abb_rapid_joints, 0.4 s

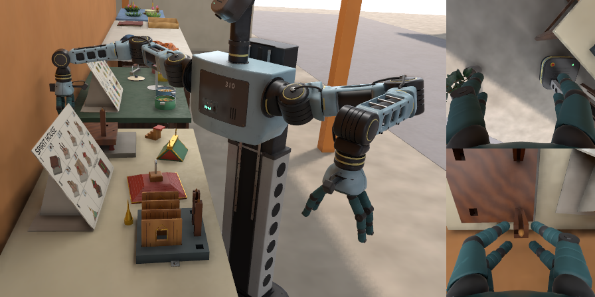R joints 72 108 -84 73 101 -81 -87, 252 -693 913, 2 4 -100, 62 78 4, 32, tips 19 -24 131, 19 24 131, -19 22 130, -19 -22 130. L joints 56 116 -53 114 -75 89 -87, 303 504 1007, 0 0 -100, 0 -100 0, 112, tips 19 66 131, 19 -66 131, -19 -66 131, -19 66 131. Torso joints 667. Base. Camera 1068 800 1500, -71 -58 -40, -65 75 6
T_ROB_R: MoveAbsJ [72.3,108.1,-83.8,73.5,100.8,-81.4,-87.1], vmax, fine, tool0;
T_ROB_R: g_MoveTo 31.9;
T_ROB_R: Set_thumb [18.9,-24.2,130.8];
T_ROB_R: Set_index [18.6,23.9,130.9];
T_ROB_R: Set_middle [-18.6,22.0,130.4];
T_ROB_R: Set_ring [-18.6,-22.3,130.3];
T_ROB_L: MoveAbsJ [56.0,115.8,-53.2,114.1,-74.8,89.3,-87.2], vmax, fine, tool0;
T_ROB_L: g_MoveTo 111.7;
T_ROB_L: Set_thumb [18.6,66.1,131.0];
T_ROB_L: Set_index [18.6,-66.2,131.0];
T_ROB_L: Set_middle [-18.6,-66.2,131.0];
T_ROB_L: Set_ring [-18.6,66.2,131.0];
Set_torso [666.7];
Set_base [0.0,0.0,0.0];

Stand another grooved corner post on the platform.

T_ROB_R: MoveAbsJ [72.6,108.9,-78.4,73.7,99.2,-86.9,-86.6], vmax, fine, tool0;
T_ROB_R: g_MoveTo 31.8;
T_ROB_R: Set_thumb [18.9,-24.1,130.9];
T_ROB_R: Set_middle [-18.6,23.8,131.1];
T_ROB_R: Set_ring [-18.6,-24.1,131.0];
